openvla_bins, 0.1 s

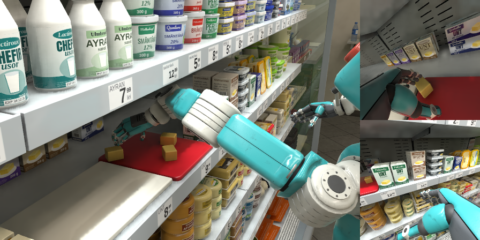R 326 3 1022, -78 63 -5, -31 -31 90, 63, tips 10 -8 81, 14 69 82, 3 70 83, -8 70 80, -19 69 68. L -126 44 942, -26 68 69, 95 5 31, 54, tips 10 1 82, 14 -63 83, 3 -63 82, -8 -63 80, -18 -61 71. Camera 421, 0 -94 -34

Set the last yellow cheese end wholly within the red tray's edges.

128 128 128 128 128 128 255 128 128 128 128 128 128 128 128 128 128 128 128 128 128 128 124 130 122 125 118 125 220 128 128 128 128 128 128 128 128 128 128 128 128 128 128 128
